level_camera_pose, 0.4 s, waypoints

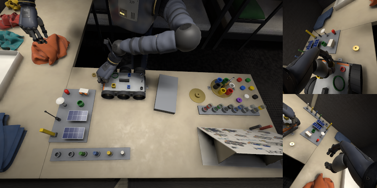R -460 501 563, 1 100 0, 1 0 -100, 25, tips 15 27 124, 24 67 125, 6 67 125, -10 40 66, -21 39 59. L -164 667 437, 1 100 0, 79 0 62, 19, tips 16 -29 124, 24 -64 125, 6 -63 125, -10 -41 57, -22 -41 52. Base. Camera 744, 6 89 46, 100 -6 0
R385625391501600500501500400025t500500500i500500500m500500500r500500500l500500500 L459667359501600500579500562019t500500500i500500500m500500500r500500500l500500500 B500500500

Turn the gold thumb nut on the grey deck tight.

L459667359501600500598499518004t499490497i499506498m500505498r500499499l501501500
